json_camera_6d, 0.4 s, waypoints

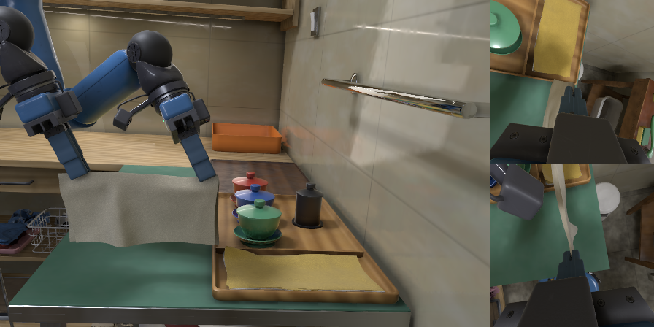R -265 8 729, 39 89 23, 7 22 -97, 2. L -65 15 752, 43 90 -11, 9 -17 -98, 2. Base. Camera 1159, 6 -97 -22
{"right": {"position": [-0.265, 0.008, 0.729], "rotation": [0.920, -0.391, -0.020, 0.072, 0.218, -0.973], "gripper": 0.002}, "left": {"position": [-0.065, 0.015, 0.752], "rotation": [0.900, -0.410, 0.151, 0.090, -0.165, -0.982], "gripper": 0.002}, "base": [0.000, 0.000, 0.000]}

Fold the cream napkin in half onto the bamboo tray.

{"right": {"position": [-0.262, 0.011, 0.726], "rotation": [0.922, -0.387, -0.020, 0.072, 0.223, -0.972], "gripper": 0.000}, "left": {"position": [-0.063, 0.018, 0.749], "rotation": [0.900, -0.409, 0.149, 0.091, -0.158, -0.983], "gripper": 0.000}, "base": [0.056, -0.040, 0.001]}
